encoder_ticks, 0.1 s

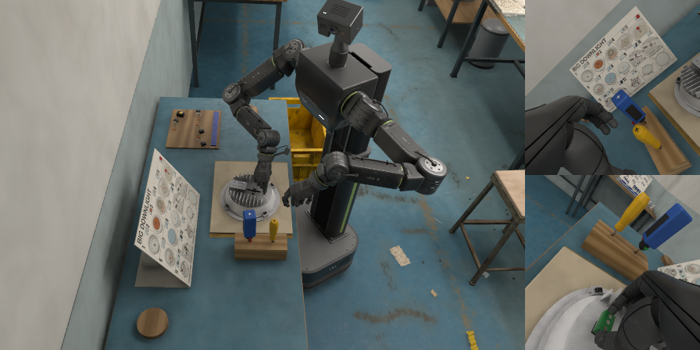R joints 50 21 -85 116 27 -69 47, 375 79 83, -2 1 -100, 68 73 -1, 12, tips 13 22 104, 13 55 105, 5 38 53, -9 36 47, -18 35 43. L joints 120 95 -112 128 87 -61 10, 417 331 290, 0 0 -100, -91 42 0, 53, tips 13 -7 104, 20 -72 105, 5 -72 105, -9 -34 55, -18 -32 50. Torso joints 787. Base. Camera 1035 1028 1410, -38 -56 -74, -86 51 5
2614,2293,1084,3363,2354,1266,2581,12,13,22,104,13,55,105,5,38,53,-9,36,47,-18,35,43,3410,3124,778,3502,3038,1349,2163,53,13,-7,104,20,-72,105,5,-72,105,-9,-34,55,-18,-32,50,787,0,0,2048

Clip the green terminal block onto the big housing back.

2609,2292,1077,3363,2331,1266,2584,0,15,52,92,18,27,92,5,38,53,-9,35,48,-18,35,43,3410,3124,778,3502,3038,1349,2162,53,13,-6,104,20,-72,105,5,-72,105,-9,-34,54,-18,-33,49,787,0,0,2048
